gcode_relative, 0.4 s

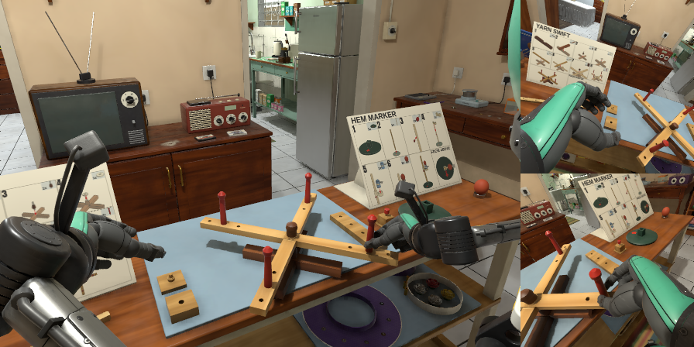R 306 -180 115, 72 7 -69, 12 -99 2, 3, tips 16 34 124, 16 58 125, 6 45 63, -10 43 56, -22 42 51. L 443 263 284, 7 -79 -62, -100 -9 0, 48, tips 15 -15 124, 21 -78 125, 4 -78 125, -12 -79 122, -27 -81 109. Base. Camera 62 443 552, 61 -68 -40, -75 -66 -2

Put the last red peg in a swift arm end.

T1 G91 G1 X0.6 Y-1.9 Z0.5 A0.0 B0.0 C0.0 S0.0
T1 M100 (index) -0.8 1.3 0.9
T2 G91 G1 X0.0 Y0.0 Z0.0 A0.0 B0.0 C0.0 S47.9
